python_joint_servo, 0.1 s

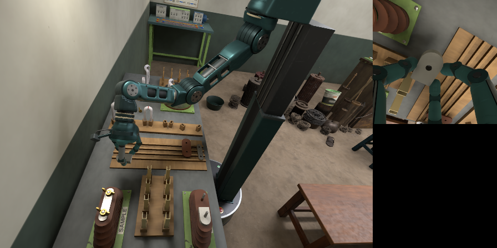R joints -39 48 61 33 -85 126, 485 408 137, 0 0 -100, 12 -99 0, 33, tips 0 -38 154, 16 9 153, -16 9 152. Torso joints 708. Base. Camera 299 848 699, -2 -77 -64, -98 -10 16
arm.servo_j([-0.686, 0.830, 1.063, 0.574, -1.492, 2.205])
arm.gripper.move(0.033)
arm.move_thumb(0.000, -0.038, 0.154)
arm.move_index(0.016, 0.009, 0.153)
arm.move_middle(-0.016, 0.009, 0.152)
torso.move(0.708)
base.move(0.000, 0.000, 0.000)

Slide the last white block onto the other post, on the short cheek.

arm.servo_j([-0.686, 0.826, 1.055, 0.575, -1.481, 2.198])
arm.gripper.move(0.018)
arm.move_thumb(0.000, -0.033, 0.153)
arm.move_index(0.014, 0.008, 0.152)
arm.move_middle(-0.014, 0.008, 0.151)
torso.move(0.734)
